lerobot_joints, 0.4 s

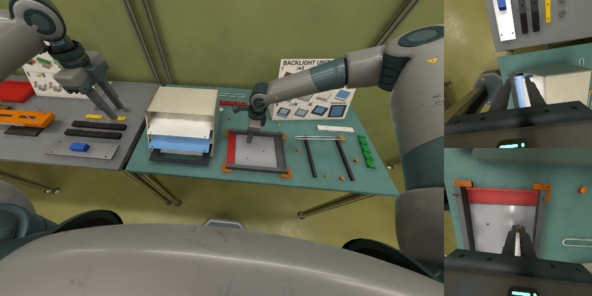R joints 97 20 -123 101 -89 58 -5, 571 -84 37, 0 0 -100, 99 -10 0, 11. L joints 76 71 -58 120 95 -109 -41, 477 419 267, 0 0 -100, 100 0 0, 40. Torso joints 775. Base. Head 6 57. Camera 125 9 636, 54 5 -84, 10 -100 0
{"right_j1.pos": 97.1, "right_j2.pos": 20.2, "right_j3.pos": -123.3, "right_j4.pos": 101.5, "right_j5.pos": -89.1, "right_j6.pos": 58.4, "right_j7.pos": -5.2, "right_grip.pos": 9, "left_j1.pos": 75.9, "left_j2.pos": 70.7, "left_j3.pos": -57.5, "left_j4.pos": 119.7, "left_j5.pos": 95.2, "left_j6.pos": -108.5, "left_j7.pos": -41.3, "left_grip.pos": 31, "t1.pos": 774.8, "forward.pos": 0.0, "left.pos": 0.0, "turn_left.pos": 0.0, "pan.pos": 5.7, "tilt.pos": 57.2}

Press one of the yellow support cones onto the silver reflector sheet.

{"right_j1.pos": 96.1, "right_j2.pos": 19.4, "right_j3.pos": -123.4, "right_j4.pos": 100.6, "right_j5.pos": -89.7, "right_j6.pos": 58.0, "right_j7.pos": -4.8, "right_grip.pos": 6, "left_j1.pos": 75.9, "left_j2.pos": 70.7, "left_j3.pos": -57.5, "left_j4.pos": 119.7, "left_j5.pos": 95.2, "left_j6.pos": -108.6, "left_j7.pos": -41.3, "left_grip.pos": 31, "t1.pos": 774.8, "forward.pos": 0.0, "left.pos": 0.0, "turn_left.pos": 0.0, "pan.pos": 5.5, "tilt.pos": 57.1}
